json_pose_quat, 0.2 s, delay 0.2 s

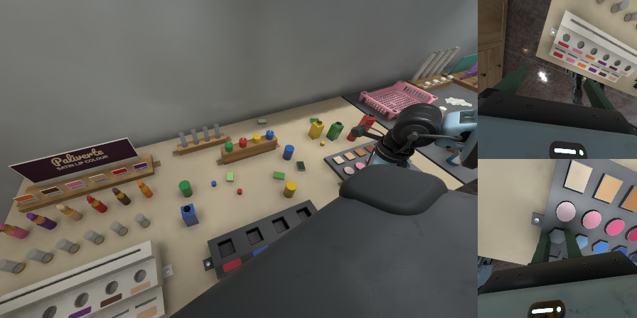R 255 -502 805, 1 0 -100, 34 -94 0, 28. L 335 369 978, 0 0 -100, 0 -100 0, 110. Base. Head -32 50. Camera 196 -41 1254, 55 -34 -77, -53 -85 0
{"right": {"position": [0.255, -0.502, 0.805], "rotation": [0.001, -0.985, -0.171, -0.008], "gripper": 0.028}, "left": {"position": [0.335, 0.369, 0.978], "rotation": [0.000, 1.000, 0.001, 0.000], "gripper": 0.110}, "base": [0.000, 0.000, 0.000], "head": [-0.559, 0.872]}

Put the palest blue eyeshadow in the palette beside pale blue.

{"right": {"position": [0.256, -0.502, 0.807], "gripper": 0.043}}
